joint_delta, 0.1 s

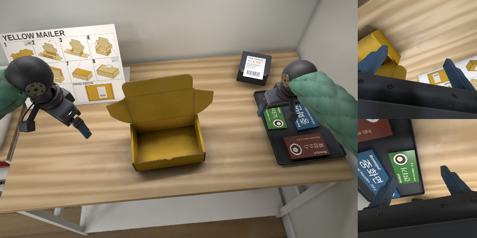R joints 17 65 -29 81 66 -69 7, 693 -735 109, 13 -1 -99, 6 100 0, 87. L joints 56 17 -73 96 57 -97 25, 722 -99 236, 3 -1 -100, 72 69 1, 110. Torso joints 931. Base. Camera 298 -343 832, 52 -8 -85, -22 -97 -4

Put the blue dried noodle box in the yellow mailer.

R563470489381506462406505 L507505503498522489469500 B500500500
